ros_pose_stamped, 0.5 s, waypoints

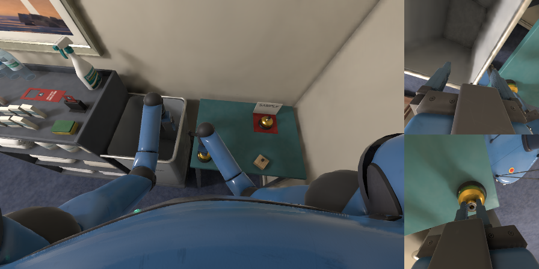R 420 -61 867, 0 0 -100, -91 41 0, 22. L 554 144 928, 0 0 -100, 0 -100 0, 94. Base. Camera 94 -7 1668, 47 -5 -88, -12 -99 0
right_pose: {position: {x: 0.4203, y: -0.0605, z: 0.8665}, orientation: {x: 0.545, y: -0.839, z: 0.000, w: 0.001}}
right_gripper: {position: 0.0224}
left_pose: {position: {x: 0.5536, y: 0.1441, z: 0.9276}, orientation: {x: -1.000, y: 0.000, z: 0.000, w: 0.000}}
left_gripper: {position: 0.0940}
base: {forward: 0.0000, left: 0.0000, turn_left: 0.000}

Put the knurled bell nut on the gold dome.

right_pose: {position: {x: 0.4205, y: -0.0605, z: 0.8662}, orientation: {x: 0.399, y: -0.917, z: 0.000, w: 0.001}}
right_gripper: {position: 0.0334}
left_pose: {position: {x: 0.5538, y: 0.1440, z: 0.9276}, orientation: {x: -1.000, y: 0.000, z: 0.000, w: 0.000}}
base: {forward: 0.0002, left: 0.0000, turn_left: 0.000}
